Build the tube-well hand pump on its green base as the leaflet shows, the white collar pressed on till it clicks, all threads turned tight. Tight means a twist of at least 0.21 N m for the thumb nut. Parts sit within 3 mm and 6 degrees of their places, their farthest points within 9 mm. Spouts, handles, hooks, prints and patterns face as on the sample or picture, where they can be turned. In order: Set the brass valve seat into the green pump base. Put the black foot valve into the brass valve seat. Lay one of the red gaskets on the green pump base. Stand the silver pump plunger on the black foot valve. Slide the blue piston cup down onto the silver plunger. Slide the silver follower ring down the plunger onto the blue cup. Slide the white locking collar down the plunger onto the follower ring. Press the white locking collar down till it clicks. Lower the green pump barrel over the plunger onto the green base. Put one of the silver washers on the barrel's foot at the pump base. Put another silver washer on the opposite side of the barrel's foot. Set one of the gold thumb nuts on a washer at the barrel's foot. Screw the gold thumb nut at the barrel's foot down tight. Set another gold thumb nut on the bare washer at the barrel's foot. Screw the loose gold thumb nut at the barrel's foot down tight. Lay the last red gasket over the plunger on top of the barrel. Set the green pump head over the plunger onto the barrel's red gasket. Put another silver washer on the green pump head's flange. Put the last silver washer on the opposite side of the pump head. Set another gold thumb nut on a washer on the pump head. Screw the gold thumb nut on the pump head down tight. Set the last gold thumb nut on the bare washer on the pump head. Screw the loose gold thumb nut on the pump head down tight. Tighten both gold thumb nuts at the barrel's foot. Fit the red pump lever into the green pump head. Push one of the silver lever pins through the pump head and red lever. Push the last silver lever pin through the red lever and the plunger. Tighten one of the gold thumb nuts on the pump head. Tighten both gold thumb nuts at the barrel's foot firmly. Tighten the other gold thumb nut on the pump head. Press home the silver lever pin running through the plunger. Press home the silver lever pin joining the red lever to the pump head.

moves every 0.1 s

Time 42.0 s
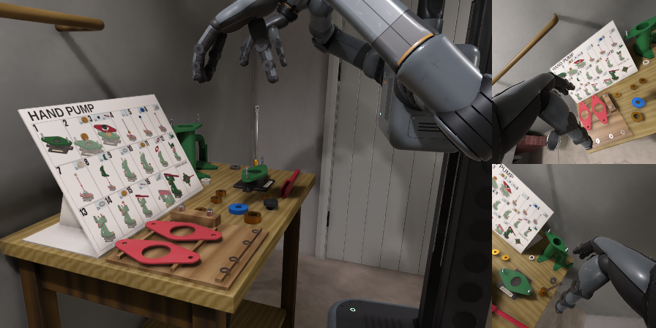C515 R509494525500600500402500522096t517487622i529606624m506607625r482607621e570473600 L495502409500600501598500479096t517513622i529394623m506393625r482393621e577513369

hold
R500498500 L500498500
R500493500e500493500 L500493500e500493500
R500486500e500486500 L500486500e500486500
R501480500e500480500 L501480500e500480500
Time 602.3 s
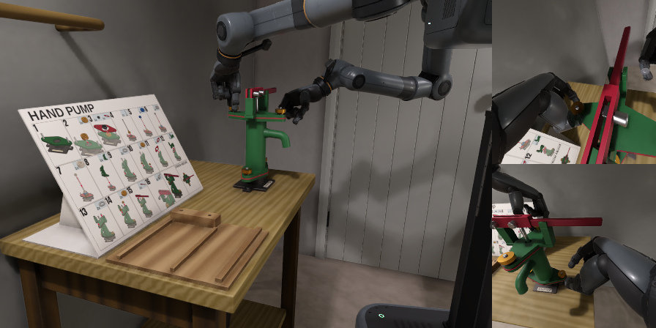C515 R531537525470577444413501549010t517528623i525565625m506544575r487540567e654510563 L488526505513599503547497412011t516473623i525435625m506456571r487459563e554465419

Lm500500497
Lm500500497r500500497
R500500499
Lm500500497r500500497
Lt502490498i499511497m500500499r500500499
Lt500501500i500501500m500500501r500500501
Li500499500r500500502
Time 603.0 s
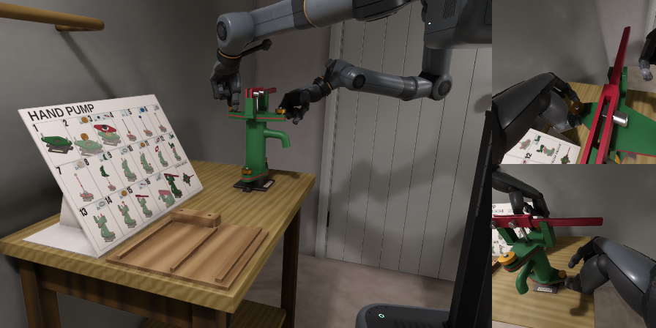C515 R531537524470577444413501549010t517528623i525565625m506544575r487540567e654511563 L488526505513599503547497412013t516474623i525433626m506456567r487459560e554465418

Lt500502500i500499500
Lt500502500i500499500
R500500501 Lt500503500i500498500
hold
Lt500503500i500499499
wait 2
L501500501
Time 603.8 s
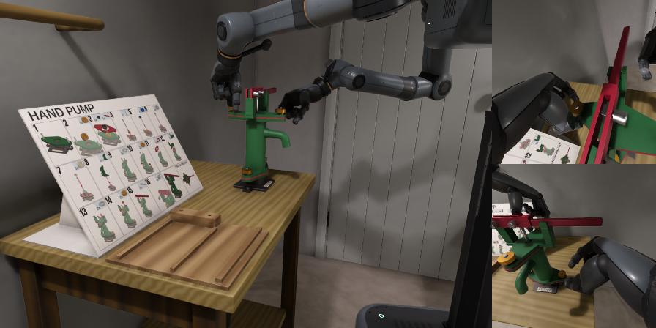C515 R531537525470577444413501548010t517528623i525565625m506544575r487540567e654510563 L488526505513599503547497412018t516478623i526430625m506456568r487459561e554465418

hold
L501500501
Lt500499500
L501500500
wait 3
Lt501496500i500504500m500500507r500501506
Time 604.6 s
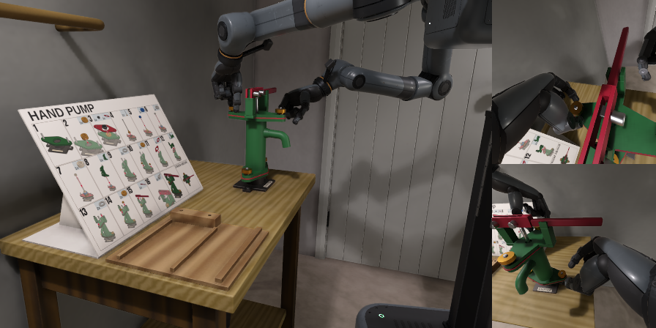C515 R531537525470577444413501549010t517528623i525565625m506544575r487540567e654510563 L489526505513599503547497412018t516477623i526430625m506456568r487459561e554465418

hold
Lr500500505
Lt500497501i500499500
Lt501498500i500504499
Lt501489498i499513497m500500497r500500498
Lt502481494i498521493r500500497
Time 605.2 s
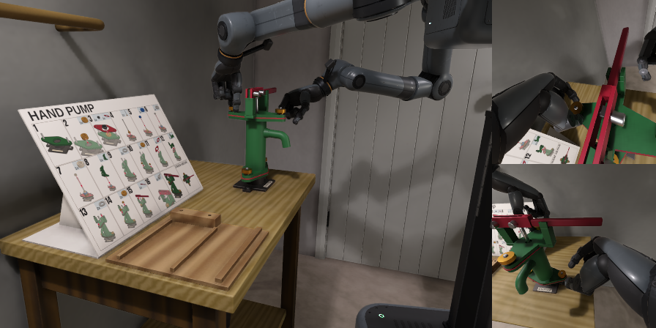C515 R531537525470577444413501549010t517528623i525565625m506544575r487540567e654510563 L489526505513599503547497412013t517473623i525433625m506456575r487460566e554465418

Lt502479493i498523492m500500497
Lt502478493i498523492m500500497r500500497
Lt503478493m500500497r500500497
Lm500500497
R500500499 Lm500500497r500500497
hold
